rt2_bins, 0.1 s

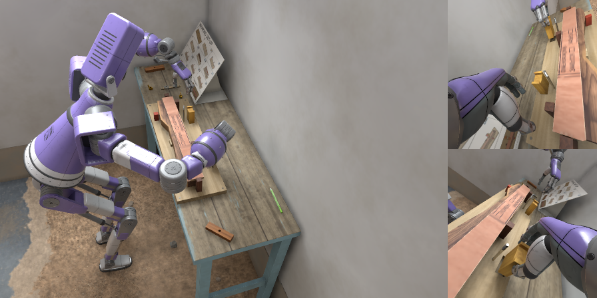R 514 -164 908, 0 -1 -100, 1 100 -1, 42, tips 15 18 124, 24 76 125, 6 76 125, -10 42 56. L 498 261 932, 0 0 -100, -62 78 0, 62, tips 15 -8 124, 24 -85 126, 7 -85 125, -10 -40 66. Base. Camera 109 -1254 2107, 28 64 -72, 94 -33 7

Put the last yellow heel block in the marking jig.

0 128 128 128 128 128 129 181 128 128 128 128 128 128 128 128 128 128 128 128 127 138 128 128 128 143 89 128 128 128 128 128 128 128 128 128 128 128 128 128 128 128
